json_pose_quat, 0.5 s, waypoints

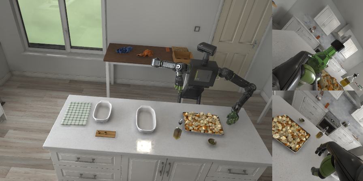R 397 -271 242, 0 -1 -100, 100 7 0, 46, tips 14 16 124, 24 77 126, 6 77 125, -10 41 66, -22 39 59. L 533 217 84, 47 -88 -4, -88 -47 -4, 16, tips 15 -33 122, 21 -69 124, 5 -59 124, -12 -64 121, -27 -79 109. Base. Camera 2012 -574 1367, -80 -5 -59, -11 99 6
{"right": {"position": [0.397, -0.271, 0.242], "rotation": [0.003, 0.681, 0.732, -0.003], "gripper": 0.046, "thumb": [0.014, 0.016, 0.124], "index": [0.024, 0.077, 0.126], "middle": [0.006, 0.077, 0.125], "ring": [-0.010, 0.041, 0.066], "little": [-0.022, 0.039, 0.059]}, "left": {"position": [0.533, 0.217, 0.084], "rotation": [0.344, 0.611, -0.382, 0.603], "gripper": 0.016, "thumb": [0.015, -0.033, 0.122], "index": [0.021, -0.069, 0.124], "middle": [0.005, -0.059, 0.124], "ring": [-0.012, -0.064, 0.121], "little": [-0.027, -0.079, 0.109]}, "base": [0.000, 0.000, 0.000]}

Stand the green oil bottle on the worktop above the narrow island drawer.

{"right": {"position": [0.396, -0.272, 0.242], "rotation": [0.003, 0.681, 0.732, -0.002], "ring": [-0.010, 0.041, 0.065], "little": [-0.021, 0.040, 0.058]}, "left": {"position": [0.533, 0.217, 0.077], "rotation": [0.342, 0.612, -0.382, 0.601], "gripper": 0.002, "thumb": [0.017, -0.056, 0.114], "index": [0.021, -0.060, 0.123], "middle": [0.004, -0.054, 0.122], "ring": [-0.011, -0.059, 0.119], "little": [-0.028, -0.076, 0.109]}}
